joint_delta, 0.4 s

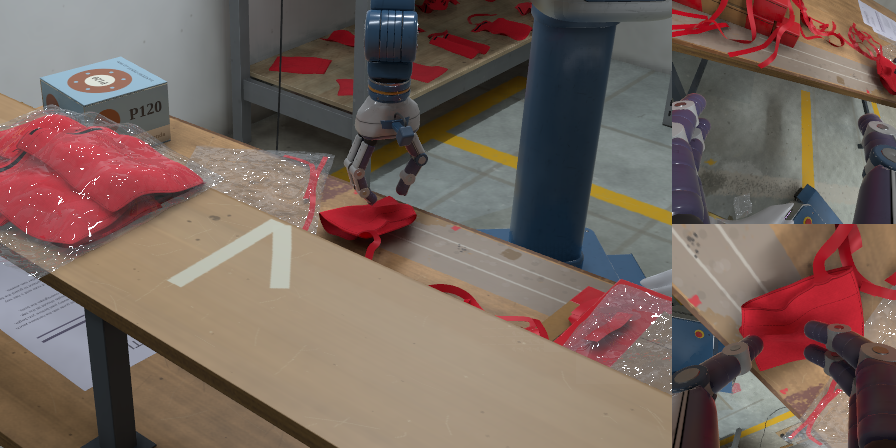R joints 132 36 78 -29 -51 66, 566 -466 831, 0 0 -100, 26 -97 0, 35, tips 0 -27 146, 12 25 147, -12 25 147. L joints 135 -5 101 99 -45 -25, 641 36 911, 43 -70 -57, -66 -68 33, 126, tips 0 75 145, 12 -74 147, -12 -74 147. Torso joints 635. Camera 2009 -675 1598, -87 8 -49, 9 100 2

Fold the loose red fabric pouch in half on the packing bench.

R480499462522491329501t500500500i500500500m500500500 L501500501500500499500
